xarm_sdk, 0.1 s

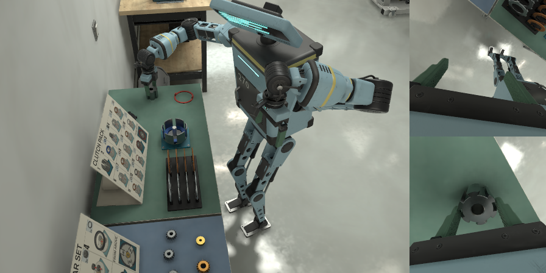R 422 -474 50, 0 0 -100, -71 -71 1, 68. L 276 407 446, 0 0 -100, 0 -100 0, 110. Base. Camera 785 1026 1217, -29 -64 -71, -90 43 -1
right.set_servo_cartesian([421.8, -474.1, 49.7, 179.7, 0.0, -45.0])
right.set_gripper_position(522)
left.set_servo_cartesian([275.9, 407.5, 445.9, -180.0, 0.0, 0.1])
left.set_gripper_position(850)
base.move(0.0, 0.0, 0.0)

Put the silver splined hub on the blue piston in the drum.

right.set_servo_cartesian([422.7, -468.8, 64.7, 179.8, -0.2, -45.0])
right.set_gripper_position(429)
left.set_servo_cartesian([275.3, 407.8, 446.0, -180.0, 0.0, 0.1])
